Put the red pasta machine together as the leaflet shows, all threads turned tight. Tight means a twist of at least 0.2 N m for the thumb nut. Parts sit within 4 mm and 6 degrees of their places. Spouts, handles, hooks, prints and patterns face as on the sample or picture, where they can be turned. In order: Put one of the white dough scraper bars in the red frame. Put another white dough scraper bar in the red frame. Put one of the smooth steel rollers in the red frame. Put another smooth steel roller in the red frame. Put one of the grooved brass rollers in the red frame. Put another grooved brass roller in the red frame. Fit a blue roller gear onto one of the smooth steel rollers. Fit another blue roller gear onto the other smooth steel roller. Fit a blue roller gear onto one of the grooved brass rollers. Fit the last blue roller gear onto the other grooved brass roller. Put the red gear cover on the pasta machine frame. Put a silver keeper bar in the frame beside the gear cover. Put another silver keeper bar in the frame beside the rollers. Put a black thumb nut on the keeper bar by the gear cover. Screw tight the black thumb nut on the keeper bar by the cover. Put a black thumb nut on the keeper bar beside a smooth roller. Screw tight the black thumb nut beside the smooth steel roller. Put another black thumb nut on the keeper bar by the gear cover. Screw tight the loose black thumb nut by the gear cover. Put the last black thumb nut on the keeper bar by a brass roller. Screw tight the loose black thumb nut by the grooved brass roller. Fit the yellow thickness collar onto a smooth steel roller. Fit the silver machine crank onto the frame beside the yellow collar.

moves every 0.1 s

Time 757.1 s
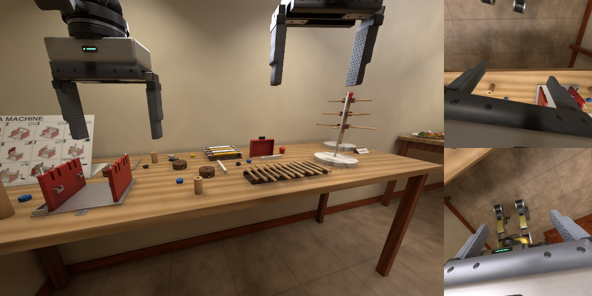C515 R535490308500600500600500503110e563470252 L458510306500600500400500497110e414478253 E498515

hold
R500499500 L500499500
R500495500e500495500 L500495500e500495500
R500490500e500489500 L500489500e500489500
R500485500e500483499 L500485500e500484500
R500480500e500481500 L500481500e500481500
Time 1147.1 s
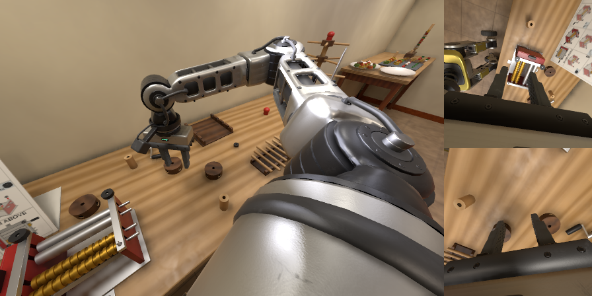C542 R468583325500600499401500516047e537519347 L403514233500600500433500574037e403489167 E448542

R536511545501512500500
R537512545500512499500
R537513545500512499500
R537512546501512500500
R537512545501512500500
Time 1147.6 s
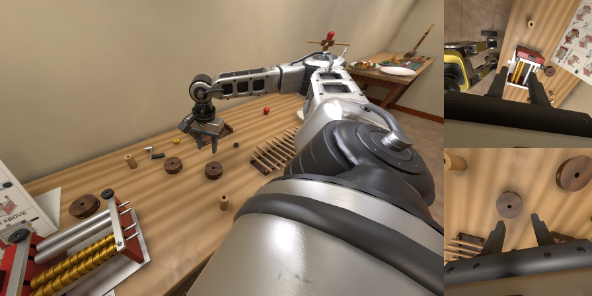C542 R488590350500600499407500538047e559526342 L403514233500600500433500574037e403489167 E448542

R537512545501512500500
R536512545500512499500
R536512546500512499500
R536512545501512500500
R535512542501511500500
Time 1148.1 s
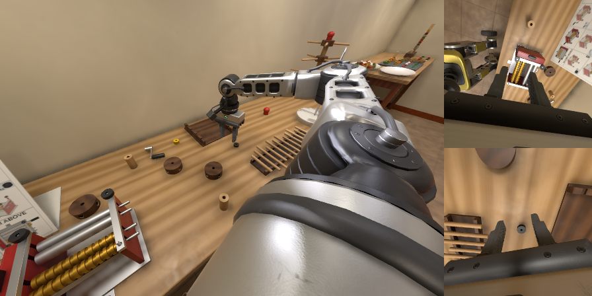C542 R506596372500600499417500556047e568529338 L403514233500600500433500574037e403489167 E448542

R528515534501509500500
R519517525501507500500
R510518513
R503516504
R500510500
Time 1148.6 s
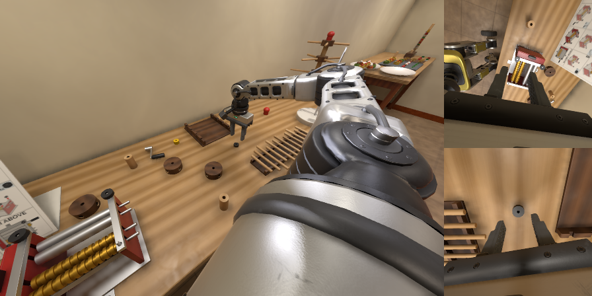C542 R517605386500600500425500566047e568530338 L403514233500600500433500574037e403489167 E448542

hold
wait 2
R500500500
R500501500
R499507500
R499513500
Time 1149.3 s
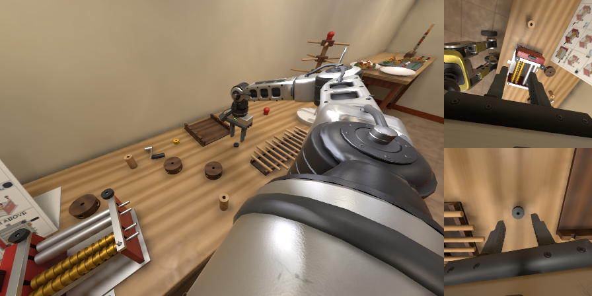C542 R517607386500600500425500566047e567530338 L403514233500600500433500574037e403489167 E448542

R499519499499500500500e493499504
R499522499e492500505
R499519500e493500505
R499514500
R500507500
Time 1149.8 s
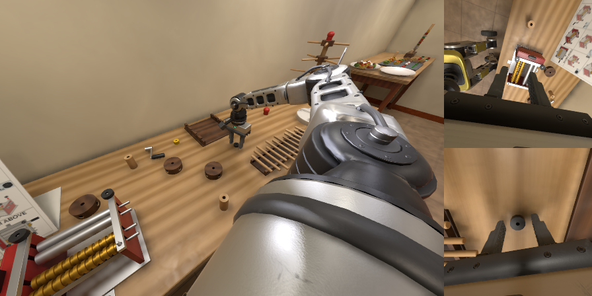C542 R516617385500600500425500566047e563530340 L403515233500600500433500574037e403489167 E448542

hold
hold
R499500500500500500460
R499500500500500500460
R500500500500500500460
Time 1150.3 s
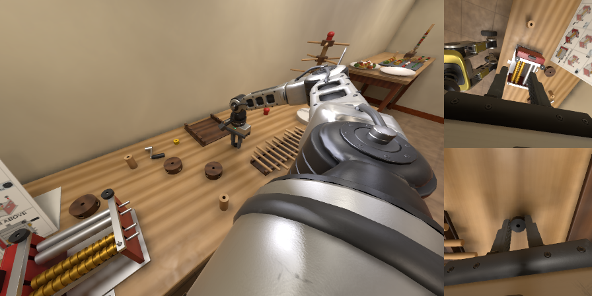C542 R516617385500600499425500566025e563530340 L403515233500600500433500574037e403489167 E448542

R500500500500500500475
R500499500
R500494500
R500488500
R500481500
R500476500
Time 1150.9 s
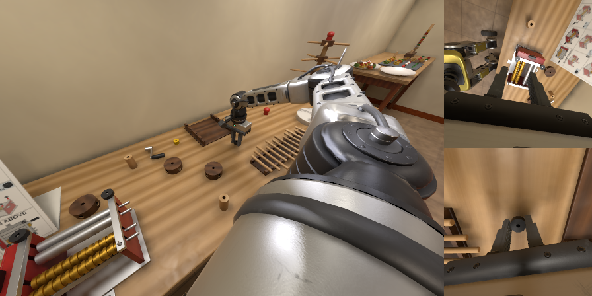C542 R516613385500600500425500566025e565530340 L403515233500600500433500574037e403489167 E448542

R500472500
R501471500
R500477500
R500485500
R500493500
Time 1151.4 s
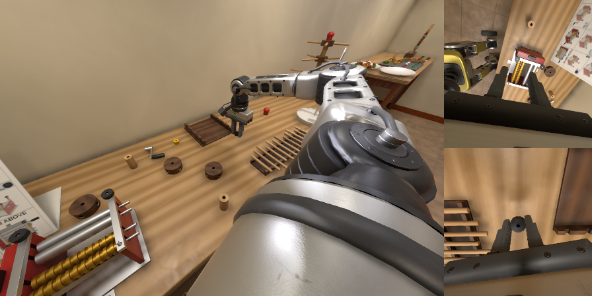C542 R516600385500600500425500566025e568529338 L403515233500600500433500574037e403489167 E448542

hold
hold
hold
hold
R495498493500496500500
R490495484500490500500
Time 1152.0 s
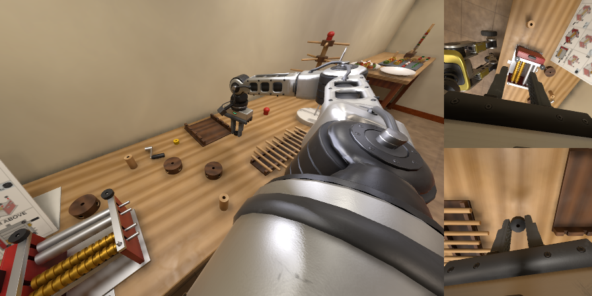C542 R515599383500600499422500562025e568529338 L403515233500600500433500574037e403489167 E448542

R482492472500483500500
R476490462500477500500
R472488455500473500500
R470487451500470500500
R469486450499469500500
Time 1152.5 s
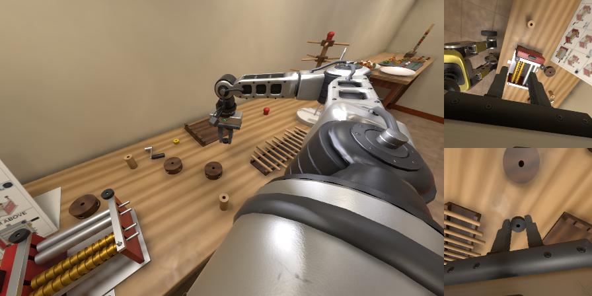C542 R501593361500600501402500520025e569529337 L403515233500600500433500574037e403489167 E448542

R469487450499470500500
R469487451499470501500e481491510 Le500500501
R469487451499470500500
R469486451500470500500
R469487450500470500500
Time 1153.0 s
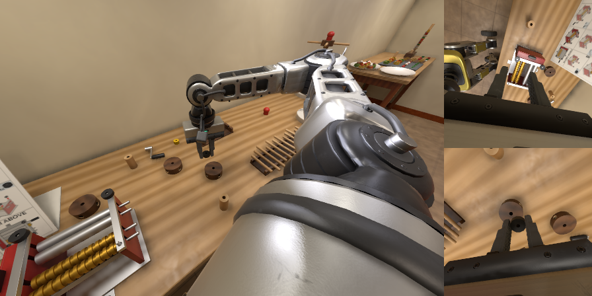C542 R486586337500600500405500469025e557524343 L403514233500600500433500574037e403489167 E448542

R469486451499470501500
R469486450499470500500e453483509
R469487450500470500500e448481506
R469487451500470500500e444482501
R469486451499470500500
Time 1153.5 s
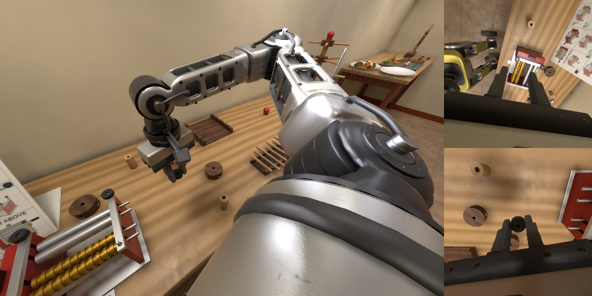C542 R468578307501600501441501419025e531515346 L403515233500600500433500574037e403489167 E448542

R469486451499470501500
R469487451499470501500
R469487451500470500500
R470487452500470500500e446488476
R472489455499472500500
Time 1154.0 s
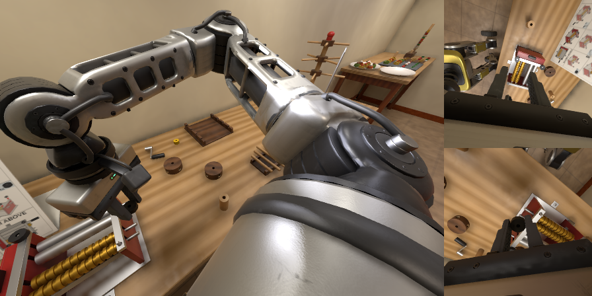C542 R451571281500600500493500400025e500509338 L403514233500600500433500574037e403489167 E448542

R477494464499478501500
R484501475500485501500
R492508488500493501500
R497512496
R500510500
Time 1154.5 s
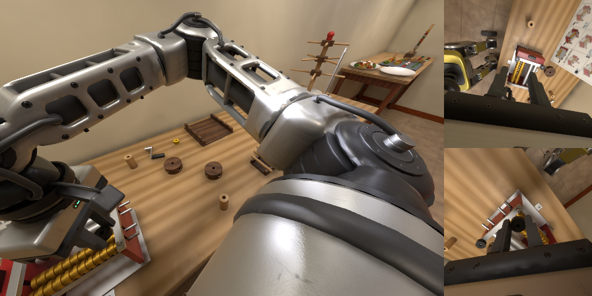C542 R446573272500600500512500401025e488509330 L403514233500600500433500574037e403489167 E448542

R501504501500500500500
hold
hold
R500506500
R501512499
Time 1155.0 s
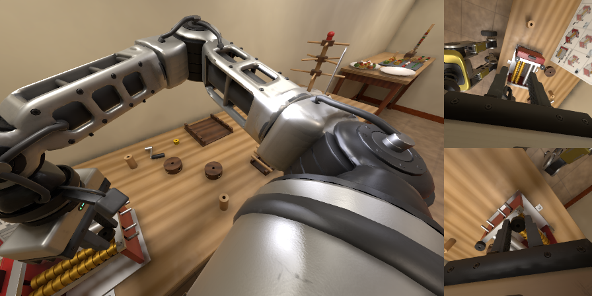C542 R446575272500600500512500401025e487510331 L403514233500600500433500574037e403489167 E448542

R501516499
R501517499
R501514500
R501510500
R501507500
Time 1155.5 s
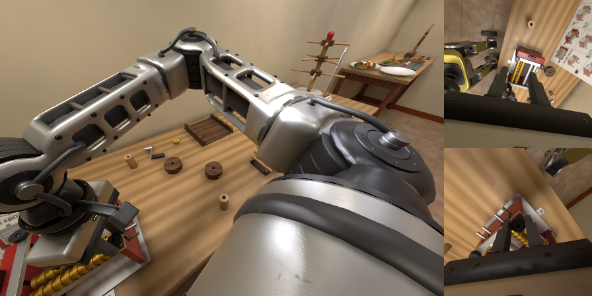C542 R446582272500600500512500401025e486514331 L403514233500600500433500574037e403489167 E448542

R500507500
hold
hold
hold
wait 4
R499500500500522500500
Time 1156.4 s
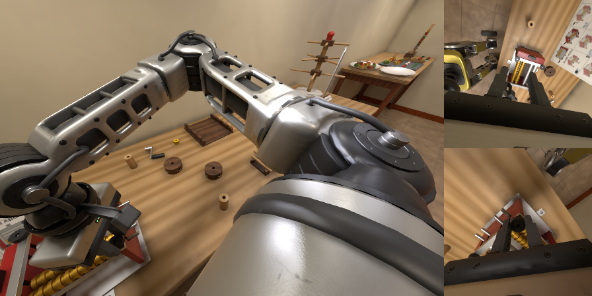C542 R446584272500600500509500400025e486515331 L403514233500600500433500574037e403489167 E448542

R499500500500544500500e500494499
R499500500500553500500
R499500501500551500500
R499500501500539500500
R499500501500527500500
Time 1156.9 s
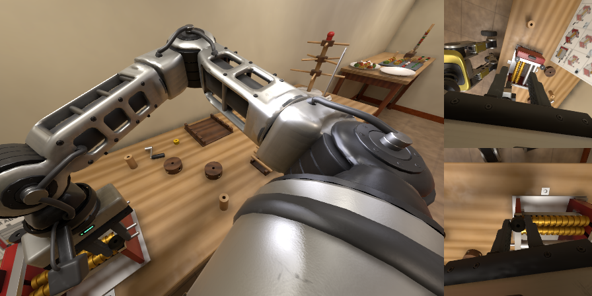C542 R446584272500600500433500426025e486513330 L403515233500600500433500574037e403489167 E448542

R499500501500520500500
R499500501500518500500
R499500501500518500500
R499500501500521500500e500494498
R499500501500533500500
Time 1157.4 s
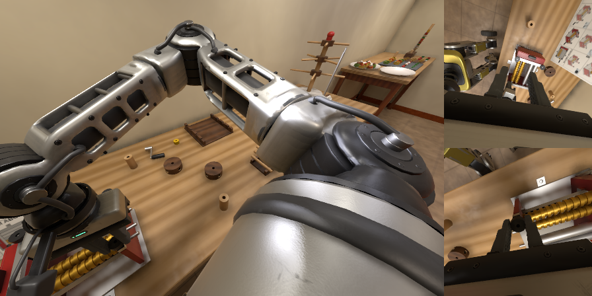C542 R446584272500600500410500456025e486512330 L403514233500600500433500574037e403489167 E448542

R499500501500546500500
R499500502500552500500
R500500502500550500500
R500500502501532500500
R500500502501513500500
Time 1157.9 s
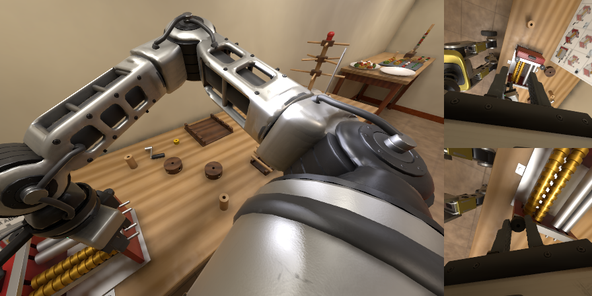C542 R446584272500600500404500528025e486509329 L403514233500600500433500574037e403489167 E448542

hold
hold
R500500500500500500500
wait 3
R500500501500499500510
R500500501501494500509
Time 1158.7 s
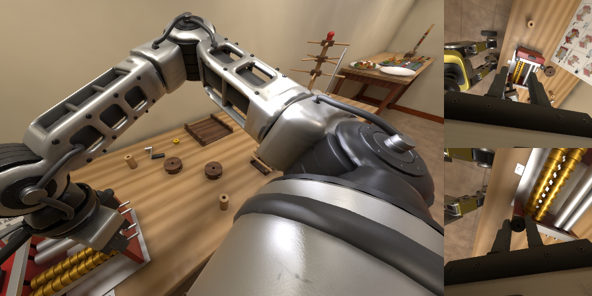C542 R446584272500600499404500529027e486509329 L403514233500600500433500574037e403489167 E448542

R500500501501475500500
R500500500500455500500
R500500500500445500500
R500500500500444500500
R500500500500443500500
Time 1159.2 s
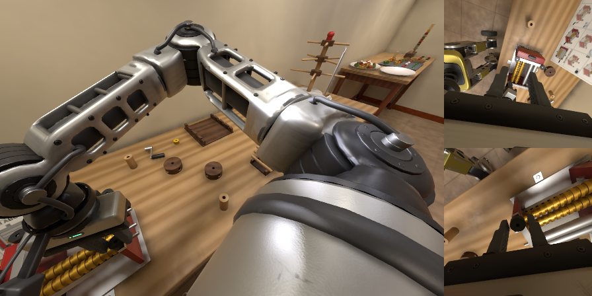C542 R446584272500600500411500454034e486512330 L403514233500600500433500574037e403489167 E448542

R500500500500446500500
R500500501500459500500e500501500
R500500500500473500500
R500500500500480500500
R500501500500481500500
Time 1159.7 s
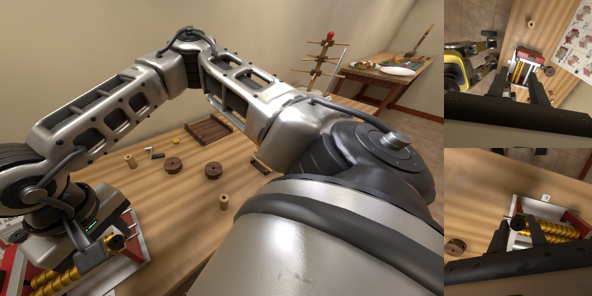C542 R446584272500600500461500408034e486514330 L403515233500600500433500574037e403489167 E448542

R500500500500481500500
R500500500500479500500
R500500500500466500500
R500500500500452500500
R500500500500445500500
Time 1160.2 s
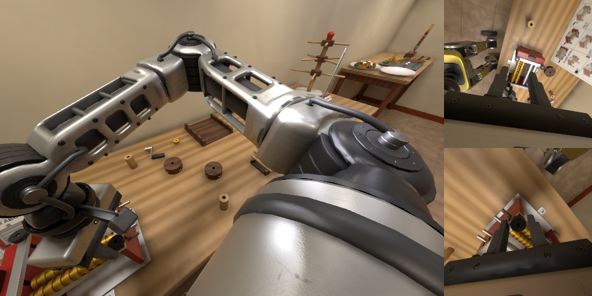C542 R446584272500600500517500401034e486516331 L403515233500600500433500574037e403489167 E448542

R500500500500446500500
R500500500500459500500
R500500500500473500500e501499501
R500500500500480500500
R500500500500482500500
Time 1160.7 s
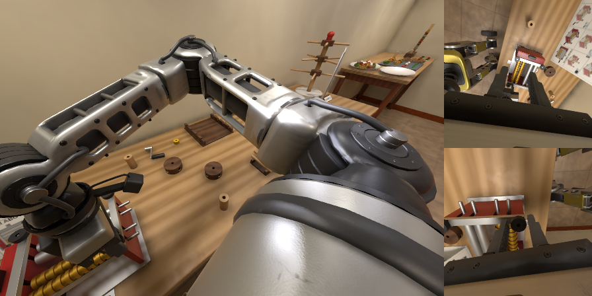C542 R446584272500600500576500435034e486517331 L403514233500600500433500574037e403489167 E448542

R500500500500482500500
R500500500500479500500
R500500500500466500500
R500500500500454500500
R500500500500460500500
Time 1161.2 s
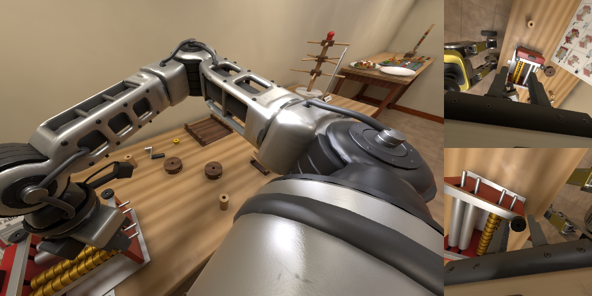C542 R446584272500600500599500485034e486519331 L403514233500600500433500574037e403489167 E448542

R500500500500473500500
R500500500500480500500
R500500500500481500500
R500500500500482500500e500499500
R500500500500479500500
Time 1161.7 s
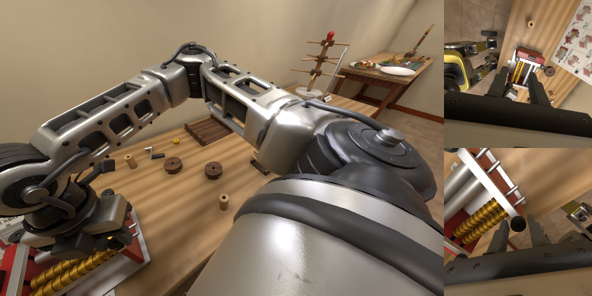C542 R446584272500600500596500527034e486519331 L403514233500600500433500574037e403489167 E448542

R500500500500466500500
R500500500500452500500
R500500500500445500500
R500500500500446500500e500501500
R500500500500459500500
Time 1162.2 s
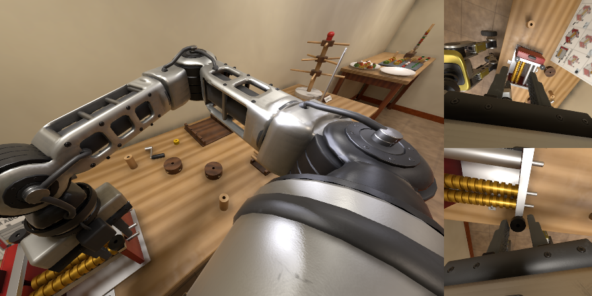C542 R446584272500600500553500585034e486521332 L403515233500600500433500574037e403489167 E448542

R500500500500473500500
R500500500500480500500
R500500500500481500500
R500500500500482500500
R500500500500479500500
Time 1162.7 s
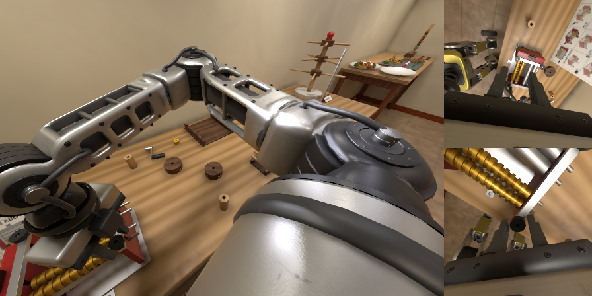C542 R446584272500600500504500600034e486521332 L403515233500600500433500574037e403489167 E448542

R500500500500466500500
R500500500500456500466
R500500500500467500500
hold
R500500501501505500500
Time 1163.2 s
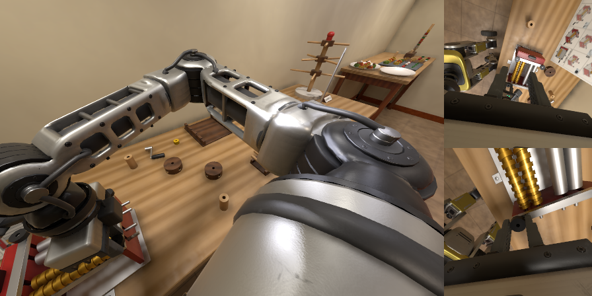C542 R446584272500600499453501588026e486522332 L403515233500600500433500574037e403489167 E448542

R500500501501515500500e500496500
R500500501500519500500
R500500501500519500500
R500500500500519500500
R500500500500522500500
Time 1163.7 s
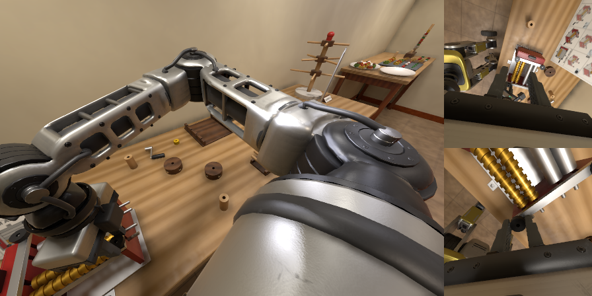C542 R446584272500600500483500599026e486522332 L403515233500600500433500574037e403489167 E448542

R500500500500535500500
R500500500500549500500e500495499
R500500500500555500500
R500500500500557500500
R500500500500557500500
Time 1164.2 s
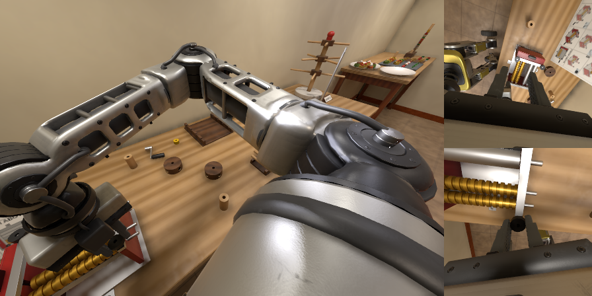C542 R446584272500600500564500577026e486520332 L403514233500600500433500574037e403489167 E448542

R500500500500557500500
R500500500500557500500e499495498
R500500500500557500500
R500500500500558500500
R500500500500558500500
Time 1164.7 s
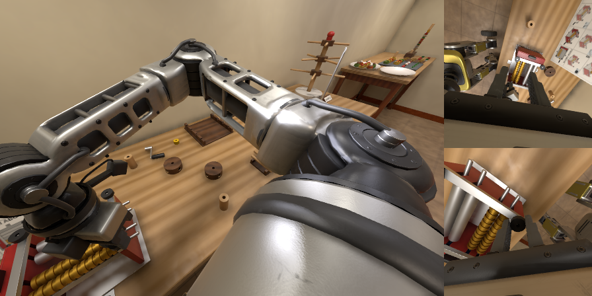C542 R446584272500600500598500482026e486518331 L403514233500600500433500574037e403489167 E448542

R500500500500557500500
R500500500500557500500e500494499
R500500500500557500500
R500500500500557500500
R499500500500557500500
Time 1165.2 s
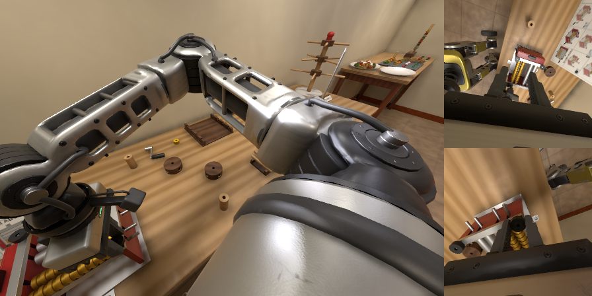C542 R446584272500600500533500406026e486516331 L403514233500600500433500574037e403489167 E448542

R499500500500557500500e500494499
R499500500500558500500
R499500500500558500500
R499500501500557500500
R500500501500557500500
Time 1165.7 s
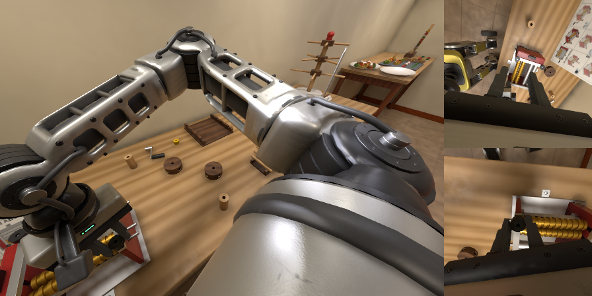C542 R446584272500600500434500425026e485514330 L403514233500600500433500574037e403489167 E448542

R500500501500558500500e501491498
R500500501500555500500
R500500501500541500500
R500500501500527500500
R500500501500521500500
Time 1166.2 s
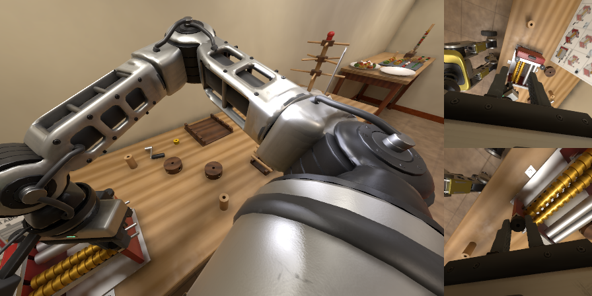C542 R446584272500600500400500499026e486511329 L403514233500600500433500574037e403489167 E448542

R500500501500519500500
R500500501500519501500
R500500501500518500500
R500500501501511500500
hold
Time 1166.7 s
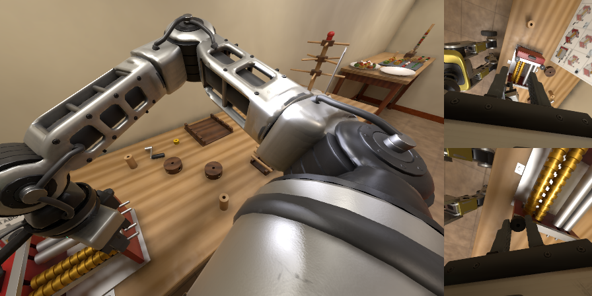C542 R446584272500600500405500530026e486510329 L403514233500600500433500574037e403489167 E448542

hold
R500500501500499500510
R500500501500494500508
R500500500500475500500
R500500499500455500500
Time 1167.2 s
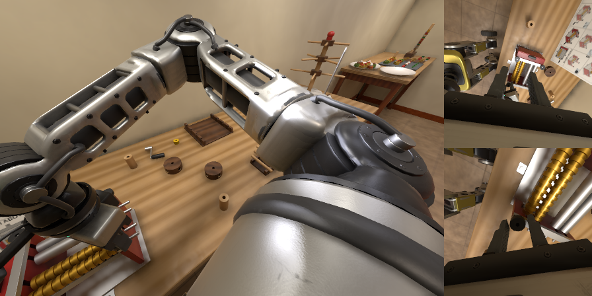C542 R446584272500600500401500515034e486510329 L403514233500600500433500574037e403489167 E448542

R500500500500445501500
R500500500500444501500
R500500500500444500500
R500500500501443500500e499502500
R500501500500443500500
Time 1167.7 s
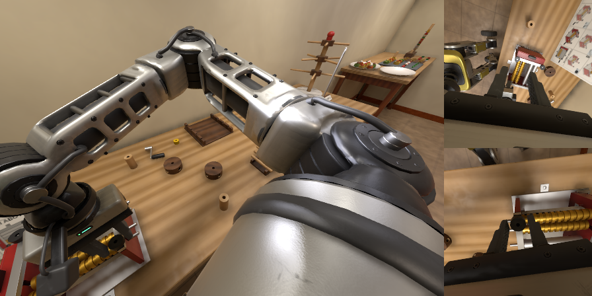C542 R446584272500600500437500423034e486514330 L403514233500600500433500574037e403489167 E448542

R500500500500443500500
R500500500500443500500
R500500500500443500500
R500500500500444500500
R500500500500444500500e500501500
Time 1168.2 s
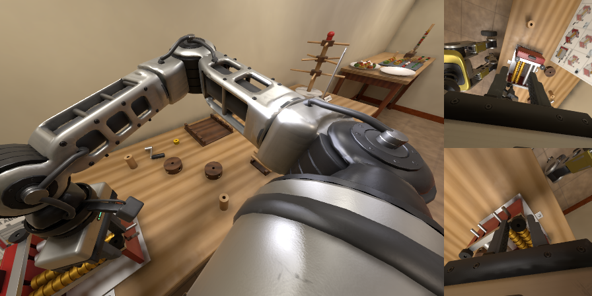C542 R446584272500600500536500407034e486517331 L403514233500600500433500574037e403489167 E448542

R500500500500443500500
R500500499500443500500
R500500500500443500500
R500500500500443500500
R500500500500444500500
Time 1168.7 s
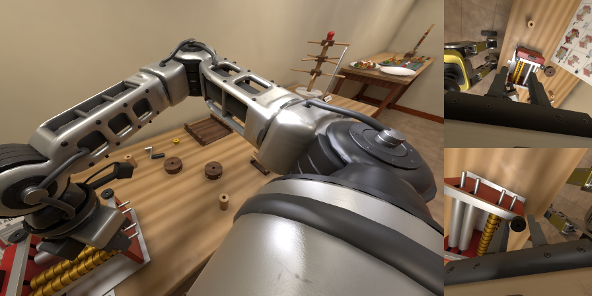C542 R446584272500600500599500485034e486519331 L403514233500600500433500574037e403489167 E448542

R500500500500444500500e500501500
R500500500500443500500
R500500500500443500500
R500500500500443500500
R500500500500444500500
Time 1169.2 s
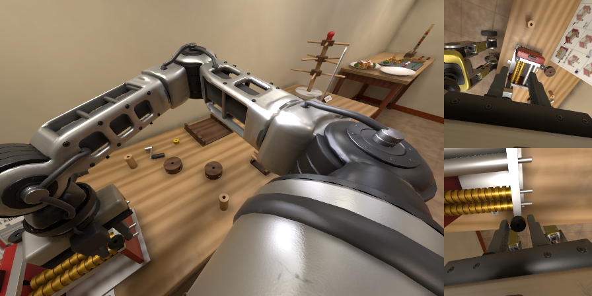C542 R446584272500600500562500578034e486520332 L403514233500600500433500574037e403489167 E448542

R500500500500444500500
R500500500500443500500e500500500
R500500500500443500500
R500500500500447500466
R500500500500466500500
